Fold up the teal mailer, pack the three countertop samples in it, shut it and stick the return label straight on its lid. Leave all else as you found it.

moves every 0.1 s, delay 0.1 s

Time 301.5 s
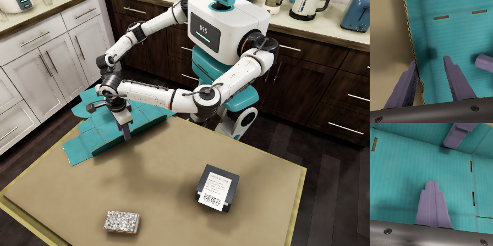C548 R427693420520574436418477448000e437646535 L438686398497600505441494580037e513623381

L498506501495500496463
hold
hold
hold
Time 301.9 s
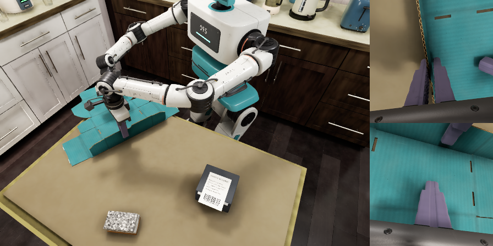C548 R427693420520574436418477448000e437646535 L438687397500600500441500580003e511622384

hold
hold
R501495502501500500540
R500478505501500500540 L498502502500499501500
R497460508500500500540 L503500502500494500500
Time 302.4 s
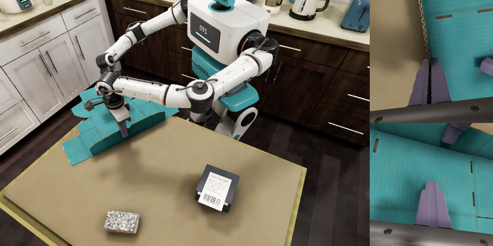C548 R427689421520574436418478448000e436644536 L437687398500600500441500581002e511622383

R496453511500500500540 L509499503500489500500
R496460513500500500540 L517499504500483500500
R496471513500500499540 L521499506500477500500
R494486514500501498540 L521500509500475499500
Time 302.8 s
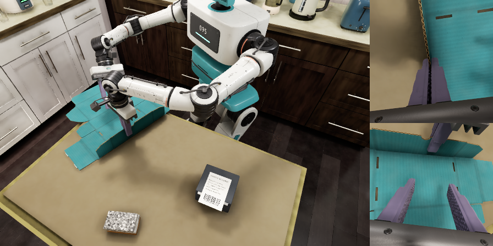C548 R425672427520574436417478448079e433637540 L444687400499600501423499564002e516624378

R491496515500502497531 L519500512500475499500
R489501517500503494500 L517501514500474499500e506501494
R486501519500505491500 L515501516500474499500
R484500520500507489500 L512501518500475499500
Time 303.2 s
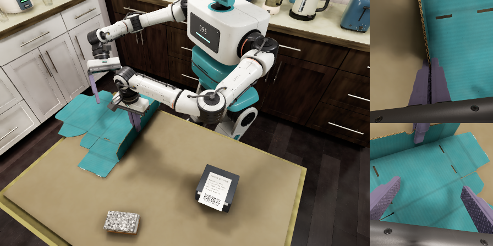C548 R420670434523572435413485453110e434637546 L451687406499600500404499530002e520625375

R482501522500508487500 L509501519500475499500
R482501522500509485500 L506500520500474499500
R481501522500511484500 L504500521500474499500
R480501522500511483500 L501501521501475499500
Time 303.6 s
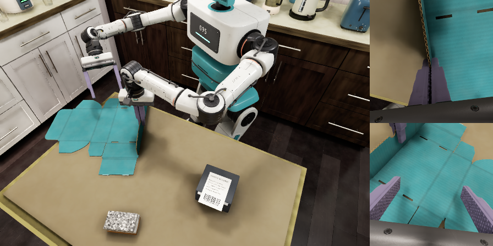C548 R414671443529567432407502463110e435638550 L454686414499600500400499496002e520626376

R480501523500511483500 L498501520501476499500
R481501521500511483500 L496501517501481499500
R482501520500511483500 L497500511501487499500e494498506
R483500518500510485500 L499497504504493501500
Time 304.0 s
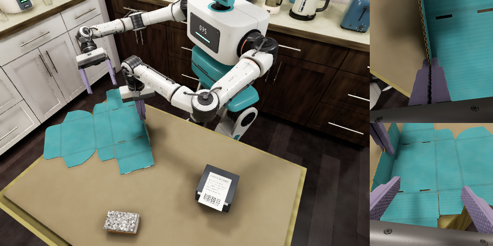C548 R404671453534558426407530481110e436639554 L453687422500600500407500463002e515628380

R484500516500509487500 L501492499508497503500
R487501513500508488500 L502488496511499504500
R490501511500506490500 L502485495513500504500
R493501508500504494500 L502487495512500504500
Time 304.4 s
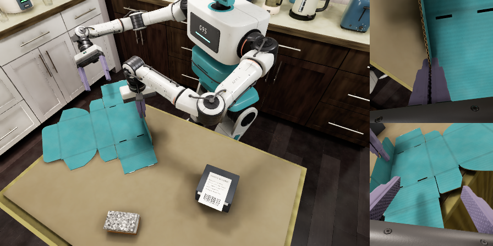C548 R399671459535552422412546491110e437639555 L453682421494599511408499461002e519628376

R496501503500503496500 L502490496509500503500
R502502492 L501495498505500502500
R508504480
R515508465
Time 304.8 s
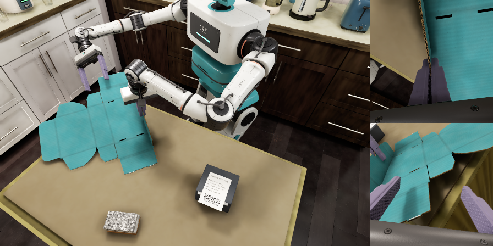C548 R398672458535550421414551494110e437640555 L454679420490597521408499461002e526629371

R519510454
R521512449
R521512451 L500501500502500500500
R517512462
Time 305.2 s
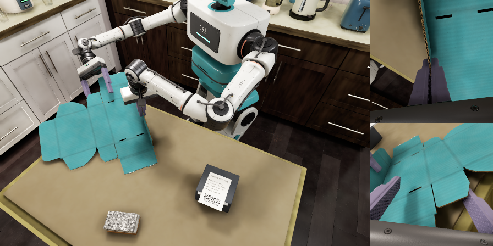C548 R406676438535550421414550494110e436643546 L454679420490597521408499461002e525629371

R512512474500500501470
R505513487499498503500 L500502502500500499500
R501513496497496506500 L499504502498500499500
R499513501495494510500 L499506503497500498500
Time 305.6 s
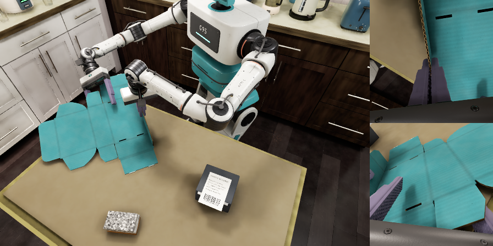C548 R411682429535550421412546491081e437647538 L454680420491598520408500461002e525629372

R498513503494491514500 L499508503495500498500
R497513503493489517500 L499511504493500497500
R497513502492489519500 L499512504493501496500
R497514503492489518500 L500511504493502496500
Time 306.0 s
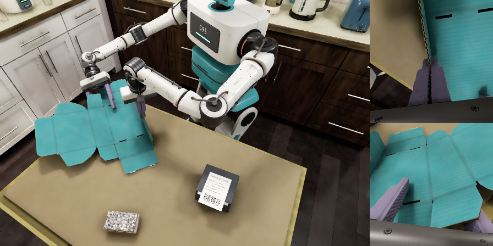C548 R410687430535549420406523474081e439650537 L453684421495599509408499460002e520629376

R497513503494489517500 L500509504494502496500
R498510502496492515500 L500507504496502497500
R499507501497495511460 L499504504498502498500
R500505501499497507460 L500503503500503499500
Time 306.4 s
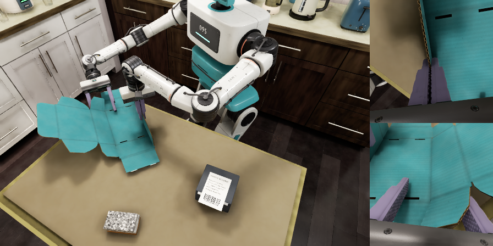C548 R409691431535549420407505463081e439651536 L453687422499600500409499459002e516628380

R501504500500498504460
R502503500
R507502499500499501460
R507501500501499501460
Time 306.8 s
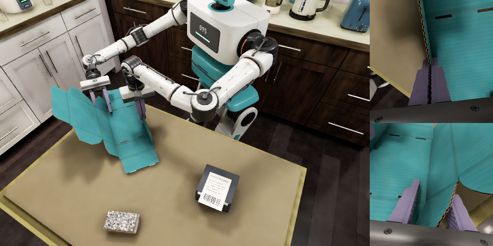C548 R409692431534550420408501461021e440651537 L453687422500600500408500461002e515628380

R507501500
hold
hold
L499500500500500500500
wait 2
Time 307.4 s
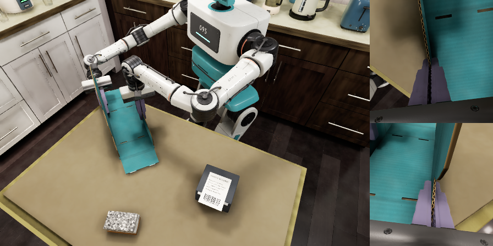C548 R410692432535550421408501460002e440652538 L453687422500600500408499460002e515628380

hold
L500500500
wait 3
L500500500500500500528
hold
R501501499
hold
hold
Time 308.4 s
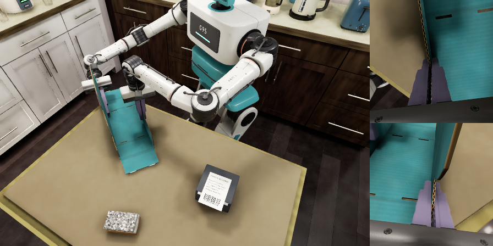C548 R410692431535550421408501460002e440652538 L453687422499600500408499460024e515628380

hold
L498500499501500500500
L492501494503501501500
L486501488506501502500
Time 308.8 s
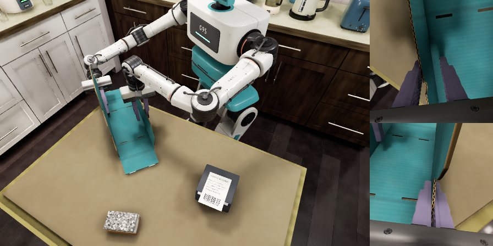C548 R410692431535550421408501461002e440652538 L453687422499600500408499461030e515628380

L485501482508500503500
L488500478511499504540
L495499476514497506540
L502499475518495508540
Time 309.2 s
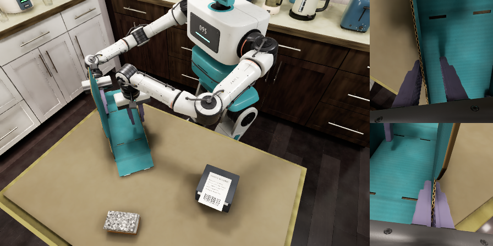C548 R409691430531550419407501465003e440652539 L447687415495599516408502461031e522632375

L509500473521493511540
L513501469523491514540
L518501467525489517540
R502501502500497500500 L520501466527487518540
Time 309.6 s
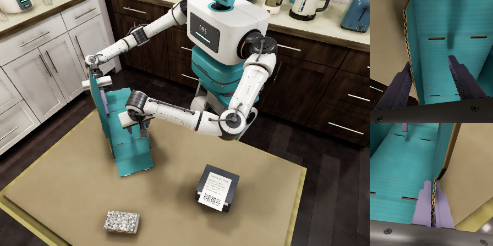C548 R410692431532550420407501463003e440652539 L451687405479588542412501453071e539639366

R502501501 L520501467525486518540e568519493
L518500470522487516540
L513500478516491512540
L505500485511494508540
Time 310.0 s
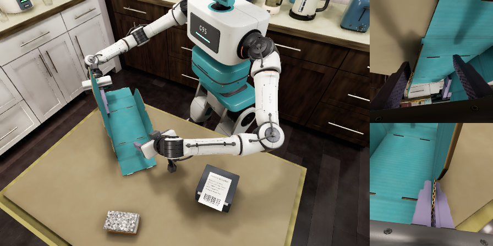C548 R410692431534550420408501462002e440652539 L460688391448559562423499436088e568648363

L486500487506497504500
L468500486
L459498486
L461498492
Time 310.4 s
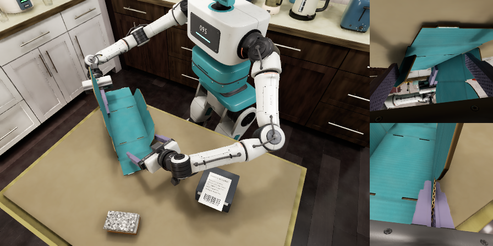C548 R410692431534550420408501462002e440652539 L453687383441548565426501433128e560651365

L473499506
L487499519499499500460
L495499522499499500460
L499500519500500500460
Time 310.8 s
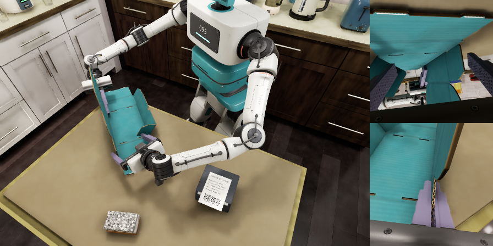C548 R410692431535550421408501461002e440652538 L443687386441548565426500432128e554652367

L502502512500503500500
L504502506500506500460
L504502500500509500460
L504503497500511500468
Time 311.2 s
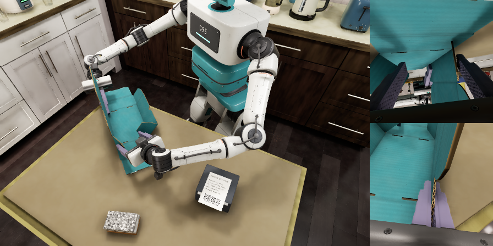C548 R411692431535550421408501460002e440652538 L444687391444548568423500437072e552652368

L504502495500513500500
L502501498500514500500
L493501508499514500500
L485501518499513500500
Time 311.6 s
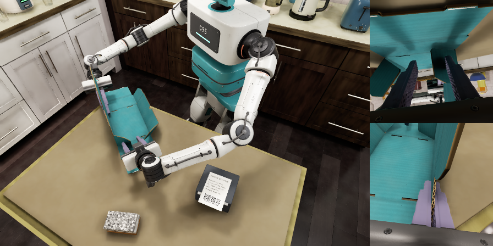C548 R411692431535550421408501460002e440652538 L445688390458548578412500453050e537648371

L481500523
L482499523
L485500523500501500500
L488500522
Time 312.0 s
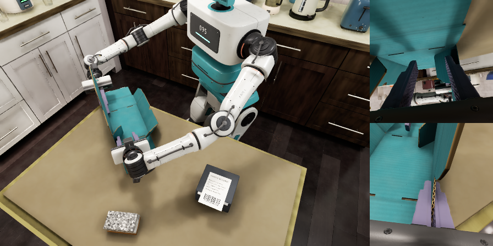C548 R410692432535550421408501461002e440652538 L438688399466548581408500461050e527646377

L491500518e498500502
L494500513
L496500506
hold
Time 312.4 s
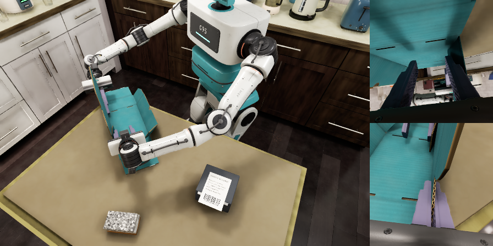C548 R410692431535550421408501461002e440652538 L434687405466548581408500462050e527646378

hold
hold
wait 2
L499500499
hold
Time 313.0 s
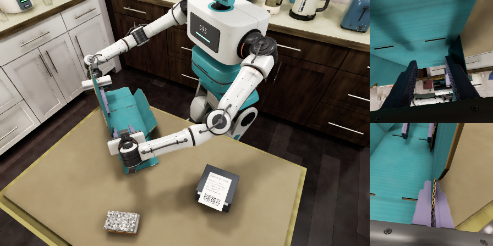C548 R410692431535550421408501461002e440652538 L434688406466548581408500462050e526646378

L500500499
L500500499
hold
L501499496
L508498482499500499500
L515496466498500499500
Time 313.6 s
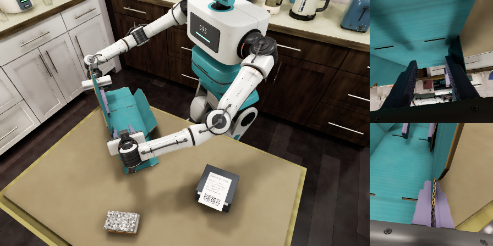C548 R410692431535550421408501461002e440652538 L435687404466548581408500462050e527645377

L520496456497500499500
L525496453496500498540
L536497455494500497540
L548498458492500497540
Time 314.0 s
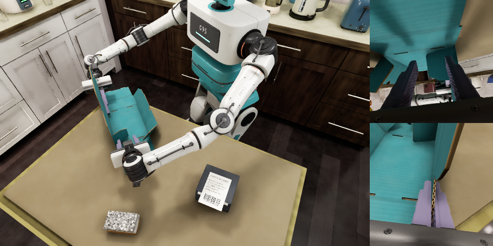C548 R410692431535550421408501461002e440652538 L444685385467553578408500461050e532640371

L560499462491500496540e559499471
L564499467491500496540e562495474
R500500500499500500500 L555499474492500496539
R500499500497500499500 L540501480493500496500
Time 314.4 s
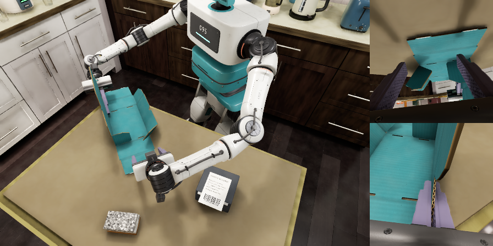C548 R410692431535550421408501461002e440652538 L470685369470565570408500461090e557639360

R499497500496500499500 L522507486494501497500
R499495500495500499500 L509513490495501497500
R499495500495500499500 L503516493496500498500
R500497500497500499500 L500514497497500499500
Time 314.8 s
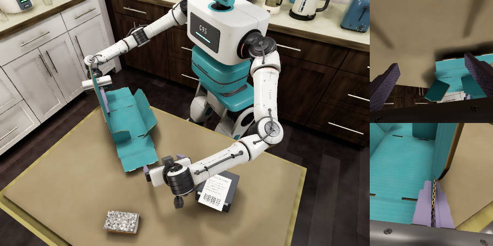C548 R410690431536545418408501461006e441653538 L479688363473572564408500461127e561638360

R500498500498500499500 L498508505498500499500
L495502513
L492500518
L490498522498500501500
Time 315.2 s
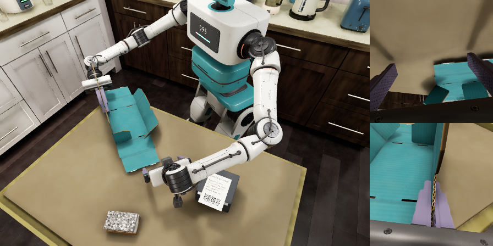C548 R410690431537542417408501460002e441654538 L478691365474574562408500461127e561639360

R500501500501500501500 L489491523493500506500
R500502499502501502500 L489486522488499511500
R500504499504501502500 L491485519486499510500
R500505499505500502500 L493487516487499507500
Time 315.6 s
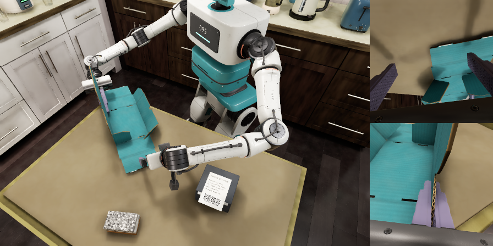C548 R410690431536544418408501461002e440653538 L473687376466579551409485461127e570638359

R500505499505500503500 L493489514488499506500
R500507500505500503500 L494490514489498506500
L495490516490498507500e511492498
L495491518491498508500
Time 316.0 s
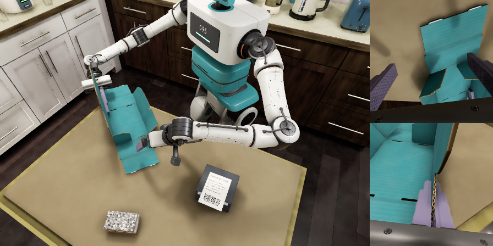C548 R410690431536546418408501460002e440652538 L470682383457583535412470463127e574635358

L494492519491498508500
L495494521491498508500
L494495522492497508500
L493496522492497506500
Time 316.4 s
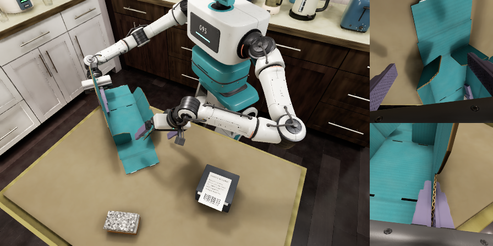C548 R410690431536546418408501460002e440652538 L468679390447581523417456465127e576635358

L491498524493498505500
L489500525494498504500
L490501522495497503500
L490500517496498502462
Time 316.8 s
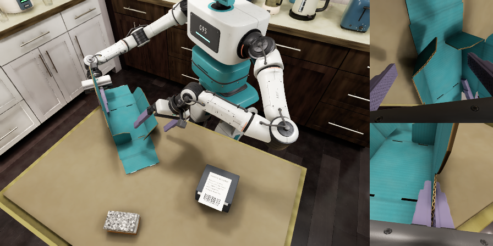C548 R410690431536546418408501460002e440652538 L464678402439578511423444468127e569640360

L489498508498499500500
L485497500500500498500
L480496494502500497500
L477494492502500497500e478494501
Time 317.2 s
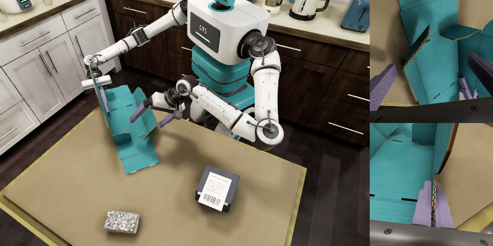C548 R410690431536546418408501460002e440652538 L459677405439579508424444468124e562641361

L479494493502500496500
L481496498502500495500
L483499509503500493500
L484502519505500491500
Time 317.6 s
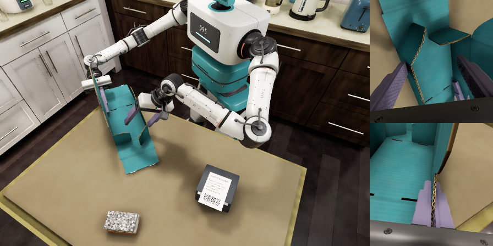C548 R410690431535545418408501460002e440653538 L451675403445583510420451466090e552639362

L485506522506500490500
R503507500 L487510520506500489500
L491517511504499488500
L495523501501497487510
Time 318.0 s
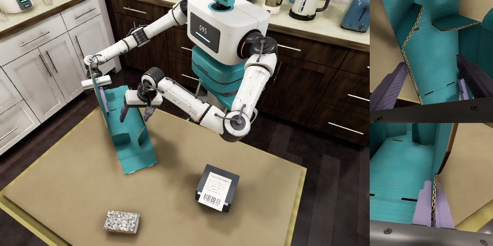C548 R410690431535546418408500461002e440653538 L446677411461591517412469464090e537638367

L497525493496495484500
L497524489491493482524
L495522489487492484500
L495519491484493487500
